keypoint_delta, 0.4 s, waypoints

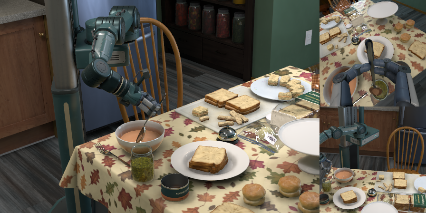R -29 679 1482, 76 61 21, 19 11 -98, 4, tips 0 -11 109, 10 7 109, -10 8 109. Camera 918, -1 41 91, 100 3 0

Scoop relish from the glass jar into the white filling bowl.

R500501490501501493499500501t500504497i500497498m500498499
